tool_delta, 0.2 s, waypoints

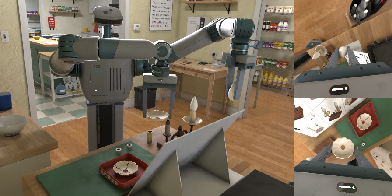R 57 378 948, 0 100 0, -100 0 0, 91. L 355 289 969, 0 100 0, 43 0 -90, 34. Base. Camera 1473, 1 31 95, 100 -4 0

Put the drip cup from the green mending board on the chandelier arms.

R468460489500500501496 L500500500500500500497 B500500500
